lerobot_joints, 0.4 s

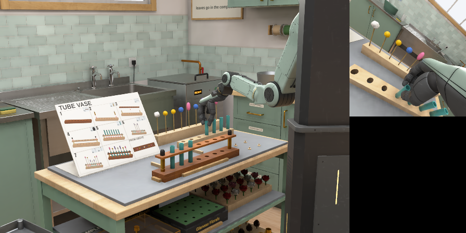R joints -25 22 78 11 -59 -17, 651 329 109, 5 5 -100, 77 64 7, 11, tips 20 40 149, 31 71 150, 8 69 150, -13 48 80. Torso joints 812. Base. Camera -1382 484 592, 98 0 -22, 0 -100 -1
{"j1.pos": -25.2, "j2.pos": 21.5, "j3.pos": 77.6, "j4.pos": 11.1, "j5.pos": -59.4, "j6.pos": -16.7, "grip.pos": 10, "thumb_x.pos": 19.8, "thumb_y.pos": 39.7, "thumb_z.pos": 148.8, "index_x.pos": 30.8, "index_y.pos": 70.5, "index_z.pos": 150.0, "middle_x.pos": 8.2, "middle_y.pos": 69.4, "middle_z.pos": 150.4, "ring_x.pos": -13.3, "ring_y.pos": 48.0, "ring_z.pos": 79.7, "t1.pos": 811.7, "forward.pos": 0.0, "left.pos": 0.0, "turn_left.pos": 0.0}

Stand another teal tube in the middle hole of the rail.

{"j1.pos": -25.3, "j2.pos": 21.5, "j3.pos": 77.9, "j4.pos": 11.1, "j5.pos": -59.7, "j6.pos": -16.6, "grip.pos": 0, "thumb_x.pos": 20.6, "thumb_y.pos": 46.3, "thumb_z.pos": 146.9, "index_x.pos": 30.0, "index_y.pos": 68.4, "index_z.pos": 149.2, "middle_x.pos": 8.2, "middle_y.pos": 64.8, "middle_z.pos": 148.6, "ring_x.pos": -13.3, "ring_y.pos": 48.0, "ring_z.pos": 76.7, "t1.pos": 811.7, "forward.pos": -0.1, "left.pos": 0.0, "turn_left.pos": 0.0}
